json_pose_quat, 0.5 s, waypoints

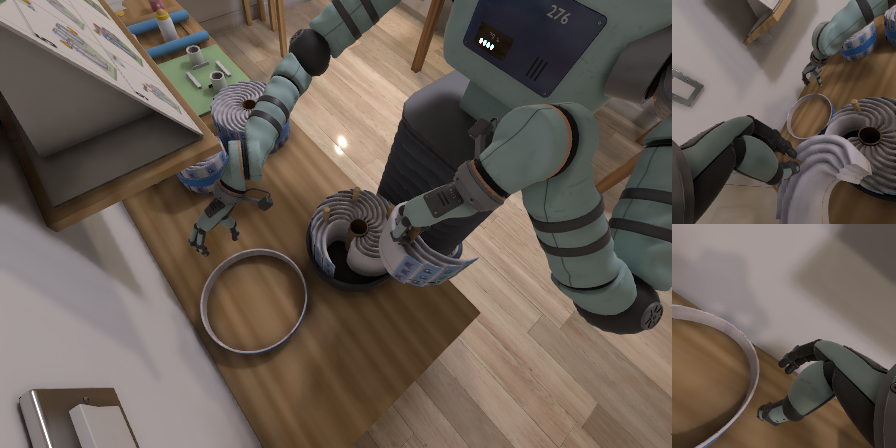R 648 -161 806, 15 20 -97, 99 -10 13, 54, tips 12 6 105, 20 73 105, 6 73 105. L 410 118 1021, -6 3 -100, -93 36 6, 5, tips 13 -30 104, 20 -45 105, 5 -50 105. Base. Camera 651 187 1424, -34 -33 -88, -78 63 6
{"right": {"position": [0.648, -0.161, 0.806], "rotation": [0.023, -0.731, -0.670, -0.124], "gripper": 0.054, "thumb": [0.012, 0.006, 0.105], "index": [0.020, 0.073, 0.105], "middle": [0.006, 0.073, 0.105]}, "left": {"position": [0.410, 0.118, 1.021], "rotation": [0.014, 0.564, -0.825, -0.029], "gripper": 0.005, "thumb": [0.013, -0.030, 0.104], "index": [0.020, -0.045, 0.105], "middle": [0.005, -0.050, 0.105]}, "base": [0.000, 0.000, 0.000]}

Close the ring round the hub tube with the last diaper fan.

{"right": {"position": [0.650, -0.162, 0.796], "rotation": [0.020, -0.732, -0.669, -0.124]}, "left": {"position": [0.456, 0.035, 0.985], "rotation": [0.019, 0.657, -0.753, -0.023], "gripper": 0.000, "thumb": [0.014, -0.039, 0.101], "index": [0.019, -0.041, 0.103], "middle": [0.005, -0.046, 0.103]}}
